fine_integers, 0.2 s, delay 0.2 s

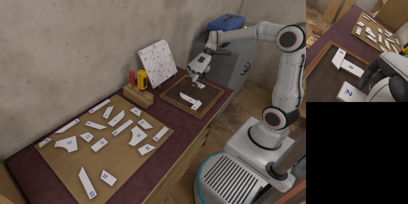R 518 19 69, -3 0 -100, 1 100 0, 20, tips 24 37 155, 24 93 157, 9 64 89, -14 61 80, -31 59 72. Base. Camera 46 849 744, 54 -50 -67, -67 -74 1
51826,1877,6865,-111,-31137,-44,1972,2403,3713,15522,2420,9262,15692,904,6368,8857,-1407,6074,7973,-3083,5907,7226,0,0,0

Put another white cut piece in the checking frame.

51165,-3528,4042,1958,-31106,140,429,2496,5024,15068,2618,8001,15170,906,6285,8922,-1446,6040,7981,-3008,5861,7277,-1,-4,1
